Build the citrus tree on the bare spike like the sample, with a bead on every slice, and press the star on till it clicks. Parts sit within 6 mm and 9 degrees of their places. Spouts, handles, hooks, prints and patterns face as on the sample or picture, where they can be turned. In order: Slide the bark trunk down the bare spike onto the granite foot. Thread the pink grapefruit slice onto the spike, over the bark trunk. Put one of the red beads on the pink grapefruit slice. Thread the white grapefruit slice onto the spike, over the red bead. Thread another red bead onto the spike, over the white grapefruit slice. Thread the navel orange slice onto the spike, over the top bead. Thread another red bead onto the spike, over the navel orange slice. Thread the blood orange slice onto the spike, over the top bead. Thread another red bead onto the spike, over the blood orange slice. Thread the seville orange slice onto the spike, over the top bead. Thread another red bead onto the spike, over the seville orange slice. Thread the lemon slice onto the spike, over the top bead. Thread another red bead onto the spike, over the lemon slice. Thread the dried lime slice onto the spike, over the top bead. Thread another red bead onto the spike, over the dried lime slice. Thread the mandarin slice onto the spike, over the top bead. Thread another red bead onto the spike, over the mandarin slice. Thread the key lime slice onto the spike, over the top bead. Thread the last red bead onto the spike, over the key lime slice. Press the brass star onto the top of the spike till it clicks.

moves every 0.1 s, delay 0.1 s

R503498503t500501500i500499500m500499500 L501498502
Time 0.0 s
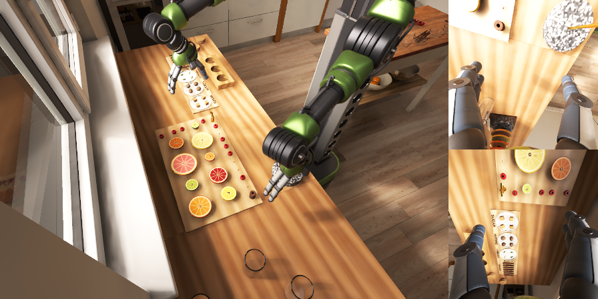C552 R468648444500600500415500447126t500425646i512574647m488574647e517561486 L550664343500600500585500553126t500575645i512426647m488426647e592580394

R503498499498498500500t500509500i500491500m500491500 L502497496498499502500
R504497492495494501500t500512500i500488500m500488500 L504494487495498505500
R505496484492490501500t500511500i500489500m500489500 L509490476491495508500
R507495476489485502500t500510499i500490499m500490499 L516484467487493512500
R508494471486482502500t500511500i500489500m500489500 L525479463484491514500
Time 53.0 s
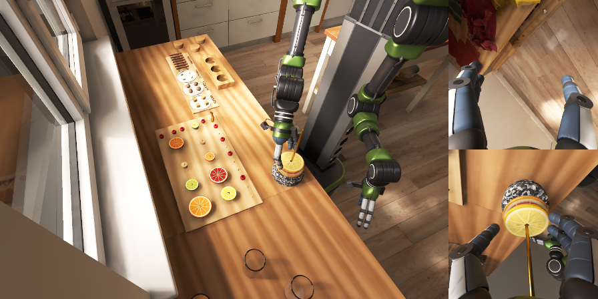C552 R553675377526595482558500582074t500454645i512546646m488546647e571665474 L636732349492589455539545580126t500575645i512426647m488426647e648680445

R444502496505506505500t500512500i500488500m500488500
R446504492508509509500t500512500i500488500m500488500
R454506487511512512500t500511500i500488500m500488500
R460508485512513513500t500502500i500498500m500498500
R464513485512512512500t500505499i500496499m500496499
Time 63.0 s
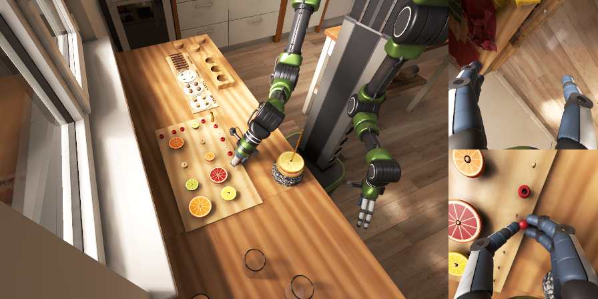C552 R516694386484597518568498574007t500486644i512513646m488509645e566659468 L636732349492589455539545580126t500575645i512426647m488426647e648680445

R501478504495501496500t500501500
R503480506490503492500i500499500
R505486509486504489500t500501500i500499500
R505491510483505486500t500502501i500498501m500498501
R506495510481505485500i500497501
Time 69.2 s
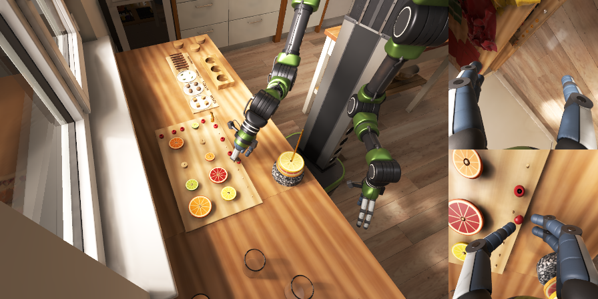C552 R517689387492599509567498575024t500479645i512521646m488521646e564661471 L636732349492589455539545580126t500575645i512426647m488426647e648680445

R498516501i500501500
R500515501
R500510501
hold
hold
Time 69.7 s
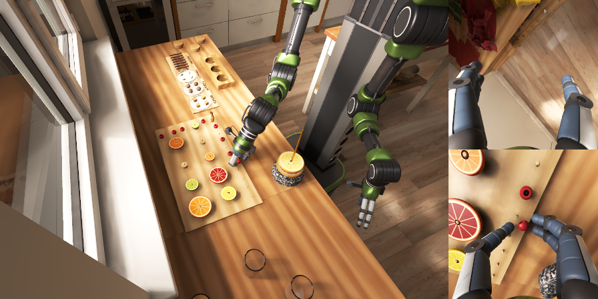C552 R516695387491599510564498577029t500476646i512522647m488523647e565661471 L636732349492589455539545580126t500575645i512426647m488426647e648680445

hold
Rt500504500i500495500m500495500
Rt500505500m500494500
Ri500495500
R501501502t500505500i500495500m500494500
Rt500505500i500495500m500494500
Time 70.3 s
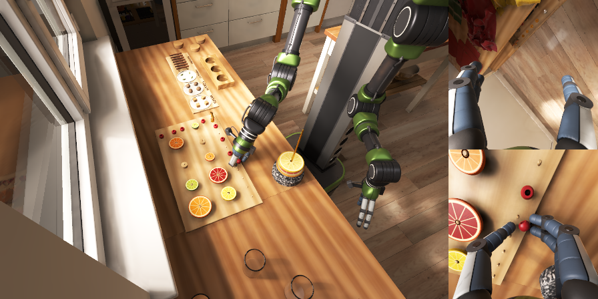C552 R515695386490599510564499577022t500479646i512518647m488518647e565661471 L636732349492589455539545580126t500575645i512426647m488426647e648680445

Rt500506500i500495500m500494500
Rt500506500i500495500m500494500
Rt500507500i500495500m500494500
Rt500502499i500499500m500494500
Rm500494499
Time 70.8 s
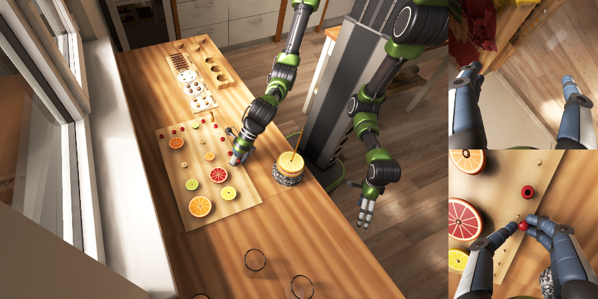C552 R515694386490599509564499577012t500482647i512513647m488510647e565661471 L636732349492589455539545580126t500575645i512426647m488426647e648680445

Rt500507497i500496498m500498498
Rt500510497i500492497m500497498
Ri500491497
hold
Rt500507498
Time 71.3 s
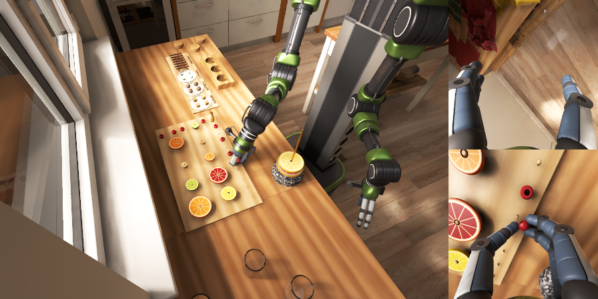C552 R515695386490599510564499577008t500485646i512513647m488508646e565661471 L636732349492589455539545580126t500575645i512426647m488426647e648680445

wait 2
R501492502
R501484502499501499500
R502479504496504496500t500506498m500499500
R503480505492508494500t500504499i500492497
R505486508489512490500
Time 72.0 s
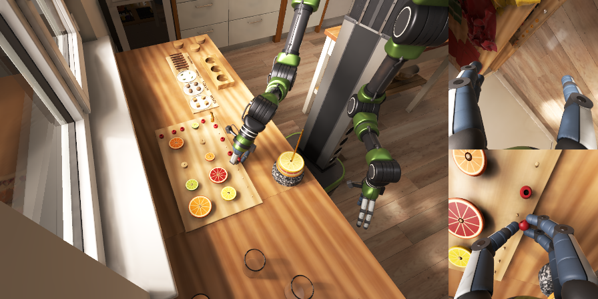C552 R516691387492599508566499575008t500485646i512513647m488507646e564661471 L636732349492589455539545580126t500575645i512426647m488426647e648680445

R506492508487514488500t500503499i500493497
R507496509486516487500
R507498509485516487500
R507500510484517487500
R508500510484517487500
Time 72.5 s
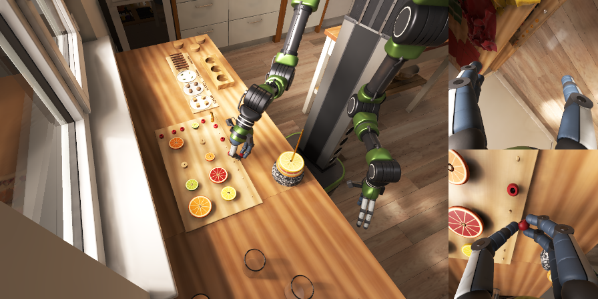C552 R518688389506600493577500563008t500484646i512513647m488506646e564664476 L636732349492589455539545580126t500575645i512426647m488426647e648680445

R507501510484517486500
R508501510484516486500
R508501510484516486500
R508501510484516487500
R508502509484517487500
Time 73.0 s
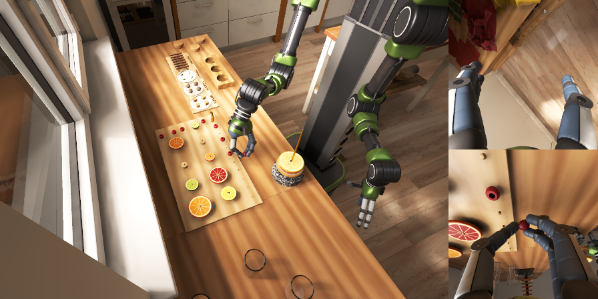C552 R521689391519593469589496545008t500484646i512513647m488506646e565670486 L636732349492589455539545580126t500575645i512426647m488426647e648680445

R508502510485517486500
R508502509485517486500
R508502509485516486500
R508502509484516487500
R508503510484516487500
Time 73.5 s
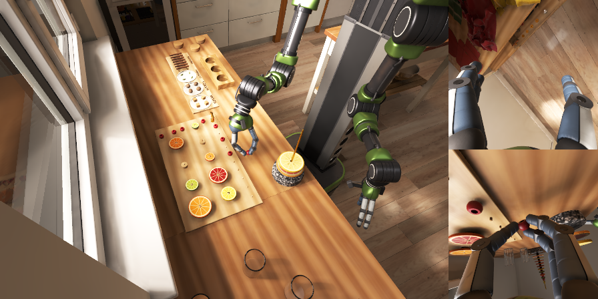C552 R524689394526580446596487526008t500484646i512513647m488506646e569675496 L636732349492589455539545580126t500575645i512426647m488426647e648680445

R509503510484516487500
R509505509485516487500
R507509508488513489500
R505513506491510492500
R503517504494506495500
